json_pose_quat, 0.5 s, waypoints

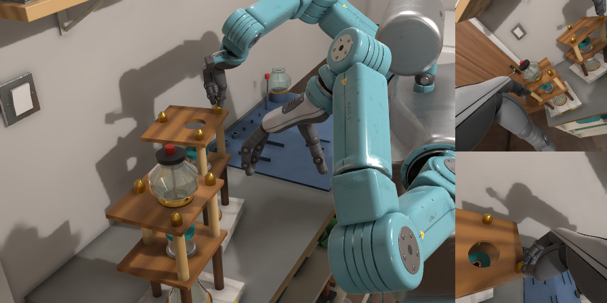R 534 -138 332, 1 0 -100, 63 -78 0, 3, tips 16 36 124, 23 55 125, 7 52 125. L 339 269 402, 0 0 -100, -100 0 0, 96, tips 15 12 123, 21 -106 124, 4 -106 125. Base. Camera 280 1045 878, 17 -85 -50, -98 -17 -6
{"right": {"position": [0.534, -0.138, 0.332], "rotation": [0.001, 0.942, 0.335, 0.005], "gripper": 0.003, "thumb": [0.016, 0.036, 0.124], "index": [0.023, 0.055, 0.125], "middle": [0.007, 0.052, 0.125]}, "left": {"position": [0.339, 0.269, 0.402], "rotation": [0.001, 0.708, -0.706, 0.001], "gripper": 0.096, "thumb": [0.015, 0.012, 0.123], "index": [0.021, -0.106, 0.124], "middle": [0.004, -0.106, 0.125]}, "base": [0.000, 0.000, 0.000]}

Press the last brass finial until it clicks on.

{"right": {"position": [0.534, -0.138, 0.311], "rotation": [0.000, 0.942, 0.335, 0.001], "gripper": 0.000, "thumb": [0.016, 0.043, 0.123], "index": [0.023, 0.053, 0.125], "middle": [0.006, 0.049, 0.124]}, "left": {"position": [0.341, 0.269, 0.401], "rotation": [0.002, 0.708, -0.706, 0.000]}}
